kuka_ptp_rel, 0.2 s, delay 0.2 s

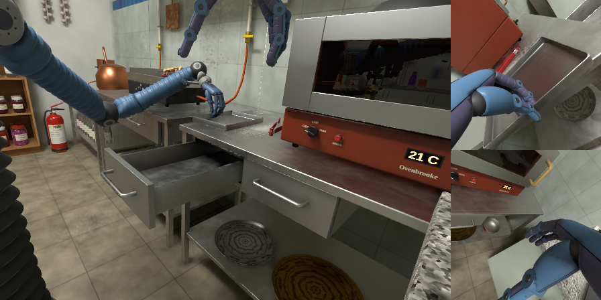R joints 112 18 -87 105 -113 91 -94, 694 125 997, 0 0 -100, 100 0 0, 116, tips 15 -27 139, 23 111 142, 6 111 142, -11 111 137. L joints 2 50 47 93 82 -92 -48, 497 824 758, 13 -8 -99, -87 47 -15, 4, tips 15 -32 144, 23 -52 142, 6 -51 143, -10 -51 138. Torso joints 226. Camera 774 -248 977, -17 92 -34, 97 21 7

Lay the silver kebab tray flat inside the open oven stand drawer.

L: GRIP(0.0)
L: SET_thumb({thumb_x 0.0, thumb_y -10.5, thumb_z 0.1})
L: SET_index({index_x -0.7, index_y 0.3, index_z -1.6})
L: SET_middle({middle_x 0.0, middle_y 4.6, middle_z 0.2})
L: SET_ring({ring_x 0.0, ring_y 1.6, ring_z 0.2})
